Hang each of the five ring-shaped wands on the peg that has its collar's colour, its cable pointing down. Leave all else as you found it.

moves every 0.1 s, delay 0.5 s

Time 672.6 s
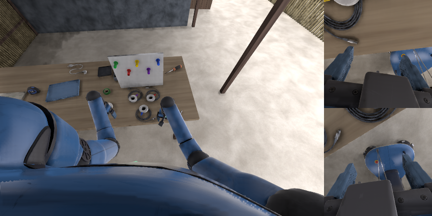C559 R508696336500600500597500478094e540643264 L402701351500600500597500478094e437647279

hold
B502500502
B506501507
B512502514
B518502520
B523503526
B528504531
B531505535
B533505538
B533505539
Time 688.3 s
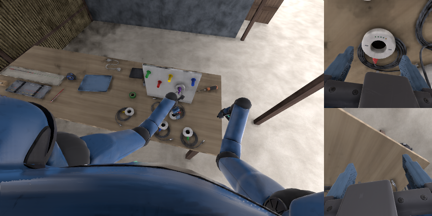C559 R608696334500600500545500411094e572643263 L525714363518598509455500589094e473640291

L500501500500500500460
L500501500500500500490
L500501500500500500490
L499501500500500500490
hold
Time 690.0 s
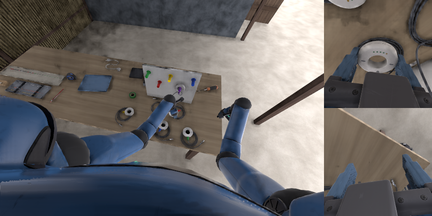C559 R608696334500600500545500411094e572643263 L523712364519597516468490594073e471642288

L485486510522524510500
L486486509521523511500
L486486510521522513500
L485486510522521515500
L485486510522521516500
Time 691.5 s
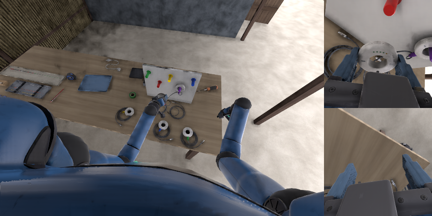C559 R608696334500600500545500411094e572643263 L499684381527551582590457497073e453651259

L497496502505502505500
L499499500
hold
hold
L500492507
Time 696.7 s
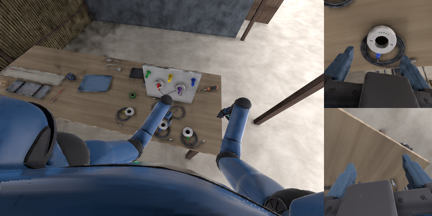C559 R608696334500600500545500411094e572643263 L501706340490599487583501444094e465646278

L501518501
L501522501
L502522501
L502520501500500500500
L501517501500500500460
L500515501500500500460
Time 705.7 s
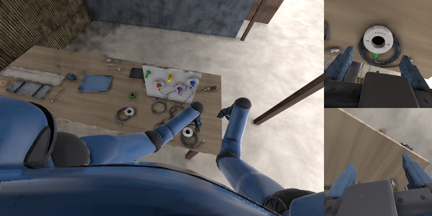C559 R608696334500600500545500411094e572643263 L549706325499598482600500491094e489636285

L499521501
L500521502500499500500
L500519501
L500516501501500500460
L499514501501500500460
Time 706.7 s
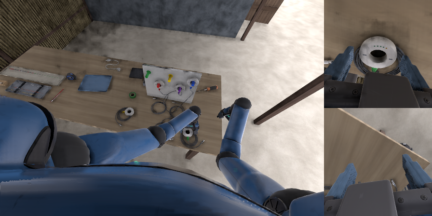C559 R608696334500600500545500411094e572643263 L549719325498598481600500492094e492633289

L499501499500500500490
L499501499500500500490
hold
hold
hold
hold
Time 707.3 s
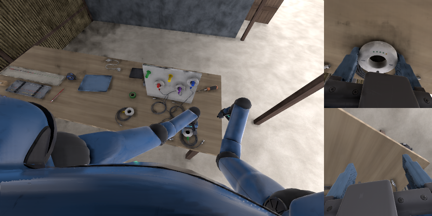C559 R608696334500600500545500411094e572643263 L549722326499598481600500491073e494631291

L496491503502500500500
L492480506504500499500
L488470510506501498500
L483464514509501498500
L476463519513501498500
L470465525516501497500
L462468532520502496500
L457470538524502495500
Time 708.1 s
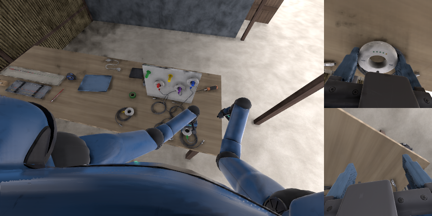C559 R608696334500600500545500411094e572643263 L546717328500599485600499491073e489635287

L454470539525502495500
L453468539526502496500
L454468540527501496500
L454468539527501496500
L454466539526501497500
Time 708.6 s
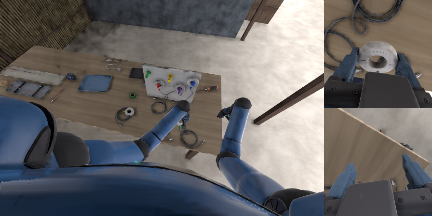C559 R608696334500600500545500411094e572643263 L533699340506599511599496488073e473645276

L454466538526501497500
L454466538527501497500
L454465537527501497500
L456467534525501497500
L460470530523500497500
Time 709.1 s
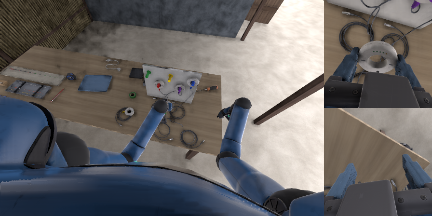C559 R608696334500600500545500411094e572643263 L505681363516579559598494481073e456651263

L468476523518499498500
L478483516512499499500
L488490509507500499500
hold
hold
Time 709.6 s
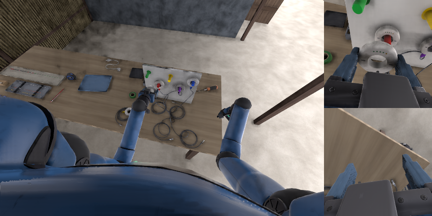C559 R608696334500600500545500411094e572643263 L481663383522542588597498477073e451651255

hold
hold
L500492507
L501486515500499500500
L502487520
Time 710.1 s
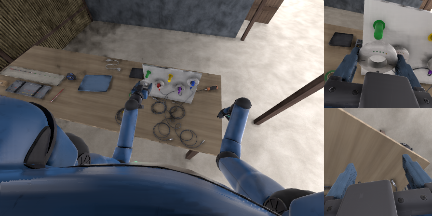C559 R608696334500600500545500411094e572643263 L472657389522528593597500477073e450651255

L503492521
L504496521
L504499520
L504502519
L504503518
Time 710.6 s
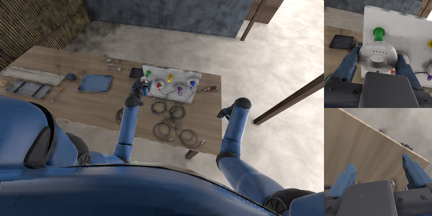C559 R608696334500600500545500411094e572643263 L473653394522528594597500478073e451651259

L504504515
L503506512
L501504506
L500500502
hold
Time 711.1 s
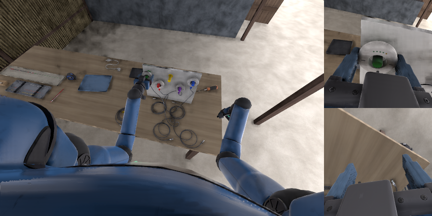C559 R608696334500600500545500411094e572643263 L475652404522528594597499478073e452650271

L500500499
hold
hold
L500500500500500501521
hold
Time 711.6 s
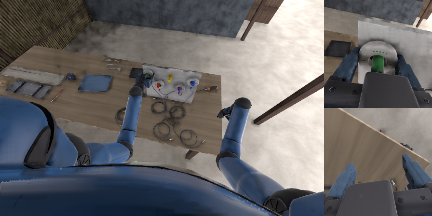C559 R608696334500600500545500411094e572643263 L476654410522528594597500478073e453648276

hold
hold
hold
hold
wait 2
L497499490
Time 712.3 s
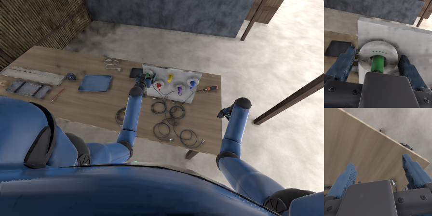C559 R608696334500600500545500411094e572643263 L476654410521528594598500478094e453648276

L494498478
L491498464499501501500
L487501456497501504500
L481513462492502513500
L476526473486504523500
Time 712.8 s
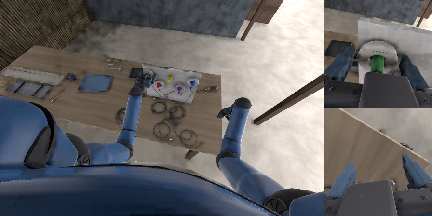C559 R608696334500600500545500411094e572643263 L476654410521528594597500478094e453648276

L474533483482507527500
L474536489481508527500
L475536490480510527500
L475534489479512526500
L475533488478514523500
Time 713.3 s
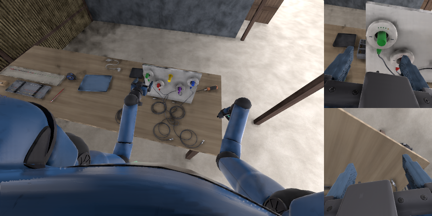C559 R608696335500600500545500411094e572643263 L470656392520536591597508476094e451651260

L475532487478515521500
L475532486477516520500
L475532487476517519500
L475531487476518516500
L476530487475518514500
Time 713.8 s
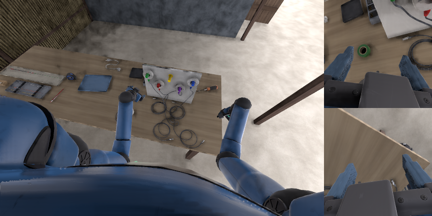C559 R608696334500600500545500411094e572643263 L456676383506572569576541450094e450651265

L477528487476518512500
L480524488478517509500
L484517490483513506500
L489511494489508503500
L495505497494504502500
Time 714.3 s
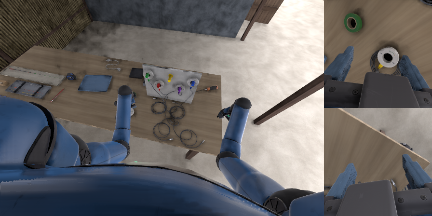C559 R608696334500600500545500411094e572643263 L442694376492595531539532414094e449648278

hold
hold
hold
L501509499
L501518499
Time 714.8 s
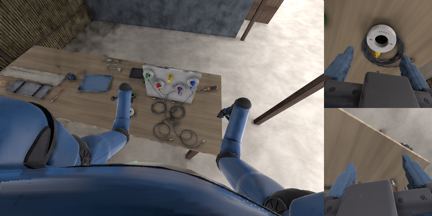C559 R608696334500600500545500411094e572643263 L432705371482598501511503401094e448643291

L501522499
L501523499501501500500
L502521499
L502517499500500500460
L501514500500500500460
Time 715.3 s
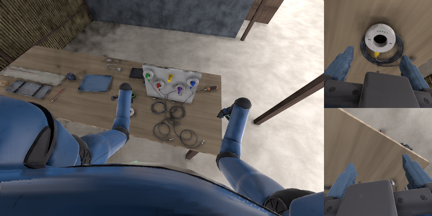C559 R608696334500600500545500411094e572643263 L432708370481598498509500400094e448643292

L500513500501500500460
L500508500
L500502500500500500460
L500502502500500500460
L500502502501500500490
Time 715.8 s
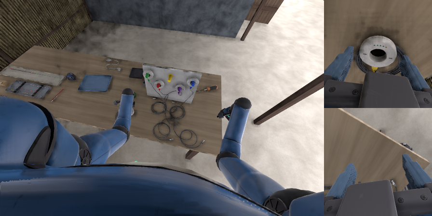C559 R608696334500600500545500411094e572643263 L432719370480598498508500400094e448642294

L500502501501500500490
L500502501500500500490
hold
hold
hold
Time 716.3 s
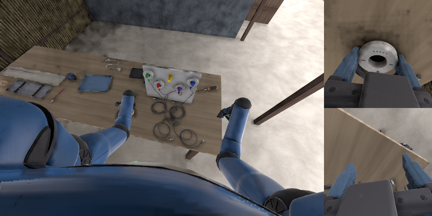C559 R608696335500600500545500411094e572643264 L432723370480598498508500400073e448641296

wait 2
L503492501503498499500
L507482502505497499500
L511471502507495498500
L517463502509493497500
L525461502513490495500
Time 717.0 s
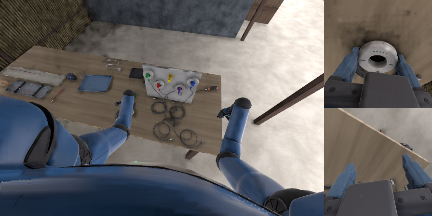C559 R608696335500600500545500411094e572643263 L433723370480598498508500400073e448641295

L532463504517487493500
L540467506520484490500
L545469507523482487500
L547470508524482484500
L547469507524482482500
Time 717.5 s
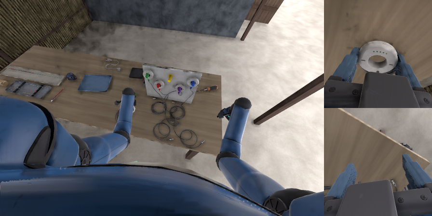C559 R608696334500600500545500411094e572643263 L438711371483598508516510402073e450645287

L547468506523483481500
L548468506522485479500
L548468507521487477500
L547467506520488476500
L547467505520489475500
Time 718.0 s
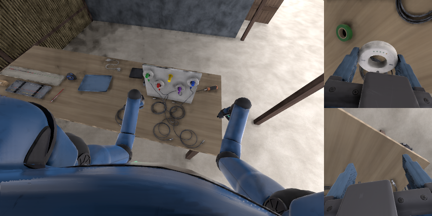C559 R608696334500600500545500411094e572643263 L460692374495590542549539422073e452650271

L546466505519491474500
L543468504517493474500
L539472503515495476500
L530479502511498481500
L520485501508499487500
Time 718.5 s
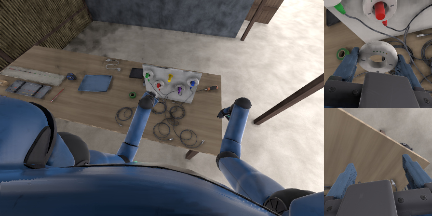C559 R608696334500600500545500411094e572643263 L486674378510565576584536459073e453651260

L510492501504499493500
L503498500501500498500
hold
hold
hold
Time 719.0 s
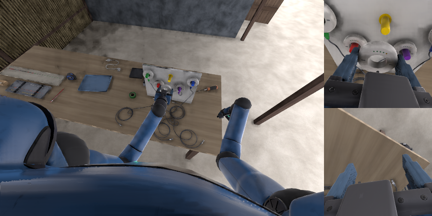C559 R608696334500600500545500411094e572643263 L507659380520534592597506476073e454651259

hold
hold
L500498501
L499493508
L500488516
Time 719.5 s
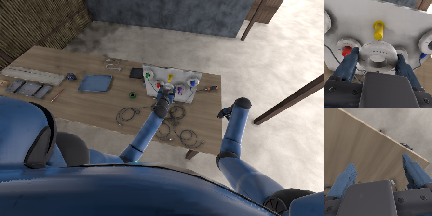C559 R608696334500600500545500411094e572643263 L511656380522527594597499477073e454651259

L501489520
L503493521
L504497520
L504499519
L504501518
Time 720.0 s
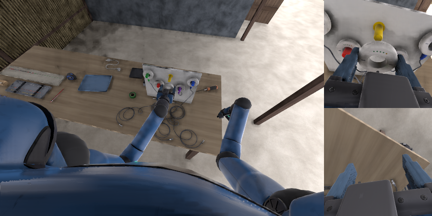C559 R608696334500600500545500411094e572643263 L511656381522528593597499477073e455651260

L504503518499500500500
L503505516
L503506512
L502504506
hold
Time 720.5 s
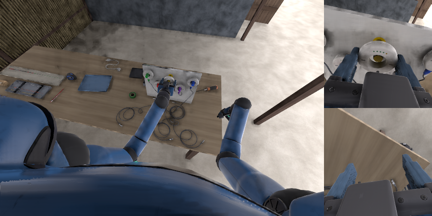C559 R608696334500600500545500411094e572643263 L512652393522527594597499477073e460649270

hold
L500501499500500500521
L500501500
hold
hold
